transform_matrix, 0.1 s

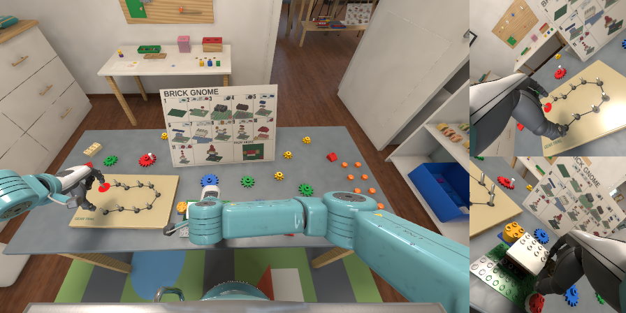R 369 70 77, 0 0 -100, 100 -1 0, 20, tips 17 22 107, 18 69 108, 6 45 64. L 390 398 144, 0 1 -100, -99 -15 0, 49, tips 15 -3 124, 16 -90 125, 6 -43 74. Base. Head 0 52. Camera 139 0 630, 62 0 -78, 0 -100 0
right matrix: 0.009 1.000 0.002 0.369 1.000 -0.009 0.002 0.070 0.002 0.002 -1.000 0.077; gripper: 0.020; thumb: 0.017 0.022 0.107; index: 0.018 0.069 0.108; middle: 0.006 0.045 0.064
left matrix: 0.145 -0.989 0.000 0.390 -0.989 -0.145 0.006 0.398 -0.006 0.000 -1.000 0.144; gripper: 0.049; thumb: 0.015 -0.003 0.124; index: 0.016 -0.090 0.125; middle: 0.006 -0.043 0.074
base: 0.000 0.000 0.000
head: 0.000 0.901

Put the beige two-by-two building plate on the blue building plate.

right matrix: 0.010 1.000 0.003 0.369 1.000 -0.010 -0.001 0.070 -0.001 0.003 -1.000 0.081; gripper: 0.026; thumb: 0.016 0.018 0.107; index: 0.017 0.074 0.108; middle: 0.006 0.045 0.067
left matrix: 0.145 -0.989 -0.001 0.390 -0.989 -0.145 0.006 0.398 -0.006 0.000 -1.000 0.144; index: 0.016 -0.091 0.125
